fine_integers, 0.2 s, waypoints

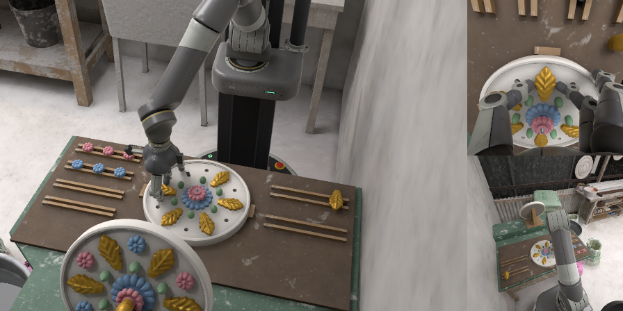R 522 -179 824, 0 0 -100, -100 4 0, 40, tips 0 -33 176, 30 95 176, 0 31 178, -30 95 176. Camera 1484 138 1959, -70 -8 -70, -16 99 4
52234,-17851,82361,-21777,22642,27,4047,0,-3316,17591,3034,9508,17572,0,3061,17818,-3034,9475,17618

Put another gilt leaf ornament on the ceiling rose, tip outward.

52240,-17850,82351,-21766,22647,38,5172,0,-4016,17591,3034,10308,17172,0,3761,17818,-3034,10375,17218
